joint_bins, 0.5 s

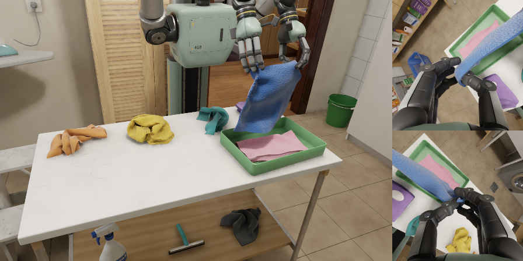R joints 148 14 -127 97 -56 26 -144, 617 -74 1100, 46 3 -88, 64 -71 31, 3, tips 0 -5 142, 23 2 144, 0 15 148, -23 5 145. L joints 146 20 -124 103 -60 16 -147, 613 99 1085, 52 -1 -85, -63 -67 -38, 2, tips 0 7 143, 23 -3 144, 0 -13 147, -23 -3 144. Torso joints 604. Base. Camera 1327 -592 1374, -78 36 -51, 40 92 3

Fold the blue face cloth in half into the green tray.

130 125 125 138 130 118 115 0 128 128 128 128 128 128 128 128 128 128 128 128 130 127 127 121 127 139 112 0 128 128 128 128 128 128 128 128 128 128 128 128 128 128 128 128
